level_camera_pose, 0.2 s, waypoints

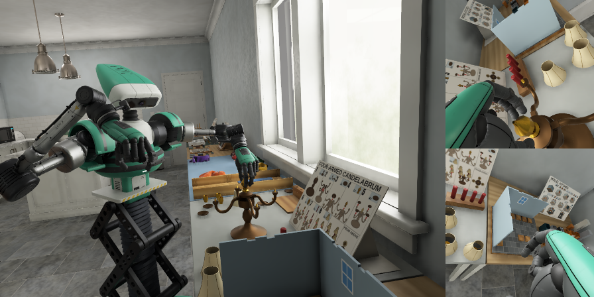R -244 154 747, 0 100 1, 93 1 -38, 40, tips 15 9 117, 15 85 118, 6 43 74, -10 40 66, -22 39 59. L 63 318 1108, -1 100 1, -35 -1 94, 36, tips 15 -21 124, 24 -72 126, 6 -73 126, -10 -40 66, -22 -39 59. Base. Camera 538, -1 16 99, 100 8 0
R439539437500600501593501462040t500500500i500500500m500500500r500500500l500500500 L516580527499600501465499594036t500500500i500500500m500500500r500500500l500500500 B500500500

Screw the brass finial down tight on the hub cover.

R439539437500600501593501462041i500499500m500501500 L516580527499600501426499568036
